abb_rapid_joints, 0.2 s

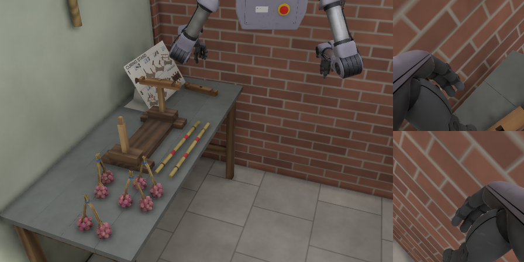R joints -38 19 124 6 -49 14, 280 -330 201, 0 0 -100, 100 0 0, 34, tips 15 22 124, 23 71 125, 5 71 125, -13 71 122, -33 72 109. L joints -10 31 108 45 -61 -24, 418 358 213, -1 -1 -100, -86 50 0, 52, tips 15 -13 124, 24 -81 126, 5 -81 125, -14 -81 122, -35 -81 109. Torso joints 636. Base. Camera -1652 93 1121, 82 12 -56, 12 -99 -3
T_ROB_R: MoveAbsJ [-38.0,18.6,124.5,6.5,-49.0,13.5], vmax, fine, tool0;
T_ROB_R: g_MoveTo 34.2;
T_ROB_R: Set_thumb [15.3,22.1,124.3];
T_ROB_R: Set_index [22.7,71.4,125.3];
T_ROB_R: Set_middle [5.0,71.1,125.3];
T_ROB_R: Set_ring [-13.0,71.4,121.8];
T_ROB_R: Set_little [-33.3,72.0,109.3];
T_ROB_L: MoveAbsJ [-10.2,30.9,107.9,45.4,-61.0,-24.1], vmax, fine, tool0;
T_ROB_L: g_MoveTo 52.4;
T_ROB_L: Set_thumb [15.1,-13.2,124.2];
T_ROB_L: Set_index [23.5,-80.6,125.8];
T_ROB_L: Set_middle [5.0,-80.7,125.5];
T_ROB_L: Set_ring [-13.8,-80.7,121.7];
T_ROB_L: Set_little [-35.1,-80.7,109.1];
Set_torso [635.9];
Set_base [0.0,0.0,0.0];

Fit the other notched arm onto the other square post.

T_ROB_R: MoveAbsJ [-38.0,18.6,124.5,6.6,-48.9,13.5], vmax, fine, tool0;
T_ROB_R: g_MoveTo 34.0;
T_ROB_R: Set_thumb [15.3,22.3,124.3];
T_ROB_R: Set_index [22.5,71.5,125.3];
T_ROB_R: Set_ring [-13.3,71.2,121.8];
T_ROB_R: Set_little [-33.5,71.9,109.3];
T_ROB_L: MoveAbsJ [-9.2,25.1,98.4,42.8,-55.3,-30.6], vmax, fine, tool0;
T_ROB_L: Set_thumb [15.1,-12.8,124.2];
T_ROB_L: Set_index [23.7,-81.4,125.8];
T_ROB_L: Set_middle [5.0,-80.8,125.5];
T_ROB_L: Set_ring [-13.9,-81.0,121.7];
T_ROB_L: Set_little [-35.3,-80.8,109.1];
Set_base [-0.3,0.1,0.0];
